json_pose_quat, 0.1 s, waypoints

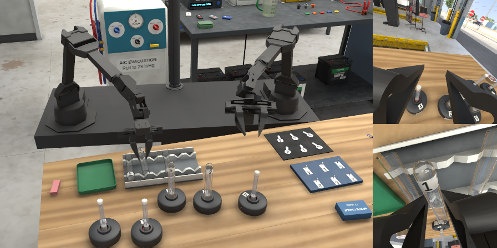R 451 -167 911, 39 4 -92, -14 99 -2, 22. L 618 152 1106, 92 -15 -37, -16 -99 0, 38. Camera 1476 -138 1713, -83 10 -55, 11 99 1
{"right": {"position": [0.451, -0.167, 0.911], "rotation": [0.201, -0.070, 0.977, 0.006], "gripper": 0.022}, "left": {"position": [0.618, 0.152, 1.106], "rotation": [0.046, 0.826, -0.065, 0.558], "gripper": 0.038}}

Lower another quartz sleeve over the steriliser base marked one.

{"right": {"position": [0.491, -0.172, 0.941], "rotation": [0.229, -0.267, 0.935, -0.043], "gripper": 0.012}, "left": {"position": [0.618, 0.152, 1.105], "rotation": [0.044, 0.828, -0.070, 0.555]}}
